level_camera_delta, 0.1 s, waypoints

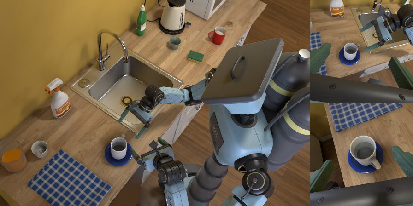R 12 1378 764, -51 70 -50, -71 0 71, 110. L 81 1169 571, -38 57 73, 89 2 46, 110. Camera 1733, 8 83 55, 100 -10 0

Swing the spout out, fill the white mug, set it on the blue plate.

R500496501 L501500499500501499500
